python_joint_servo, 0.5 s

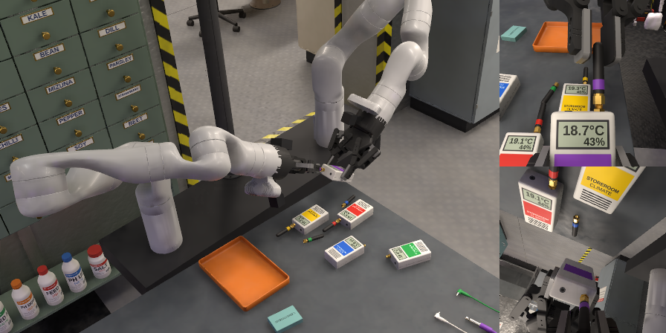R joints -54 60 -101 117 25 38 65, 396 -94 145, 1 82 -57, -93 -20 -30, 19. L joints -32 40 -67 117 -32 24 96, 408 1 98, 0 -81 -59, -100 0 0, 44. Camera 1182 -836 971, -65 47 -60, 65 76 -10
right.servo_j([-0.947, 1.055, -1.759, 2.048, 0.438, 0.662, 1.126])
right.gripper.move(0.019)
left.servo_j([-0.561, 0.702, -1.177, 2.043, -0.553, 0.425, 1.672])
left.gripper.move(0.044)

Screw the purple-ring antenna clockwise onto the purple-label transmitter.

right.servo_j([-0.885, 1.214, -1.901, 2.045, 0.730, 0.785, 1.601])
left.servo_j([-0.561, 0.702, -1.177, 2.043, -0.553, 0.426, 1.671])
left.gripper.move(0.034)
